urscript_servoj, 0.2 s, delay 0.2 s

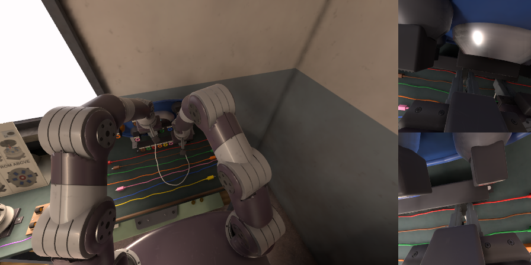R joints -15 34 9 103 -21 15 35, 524 -83 40, 34 0 -94, 0 -100 0, 12. L joints -20 31 5 92 -12 34 29, 545 44 129, 33 0 -94, 1 -100 0, 12. Torso joints 630. Base. Camera 16 -23 684, 64 -19 -75, -29 -96 0
servoj([-0.2667, 0.5994, 0.1535, 1.8064, -0.3638, 0.2576, 0.6058]) # right
rq_move(223) # right
servoj([-0.3407, 0.5328, 0.0876, 1.6139, -0.2021, 0.5972, 0.4985]) # left
rq_move(224) # left
set_torso([0.630])
set_base([0.000, 0.000, 0.0000])

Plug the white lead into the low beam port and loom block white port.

servoj([-0.2718, 0.5662, 0.1766, 1.8349, -0.4178, 0.2346, 0.6647]) # right
rq_move(254) # right
servoj([-0.3485, 0.5010, 0.1002, 1.6526, -0.2245, 0.5702, 0.5271]) # left
rq_move(254) # left
